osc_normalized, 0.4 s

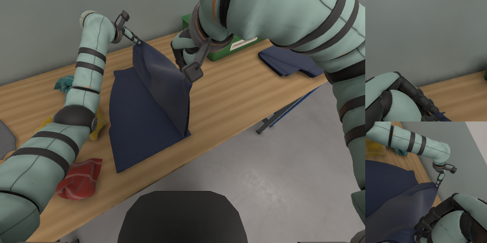R 435 -15 261, 13 -15 -98, 77 64 0, 0, tips 14 35 103, 19 45 106, 5 42 105. L 776 194 139, 34 -58 -74, -86 -51 0, 0, tips 12 -25 105, 18 -38 104, 3 -38 105. Base. Head 0 48. Camera 177 1 479, 50 0 -87, 0 -100 0

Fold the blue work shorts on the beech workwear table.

[0.139, -0.225, 0.124, -0.069, -0.045, -0.020, 1.00, 0.000, 0.000, 0.000, 0.000, 0.000, 0.000, 0.000, 0.000, 0.000, 0.099, -0.179, 0.116, -0.038, -0.021, -0.003, 1.00, 0.000, 0.000, 0.000, 0.000, 0.000, 0.000, 0.000, 0.000, 0.000, 0.000, 0.000, 0.000, 0.000, 0.000]
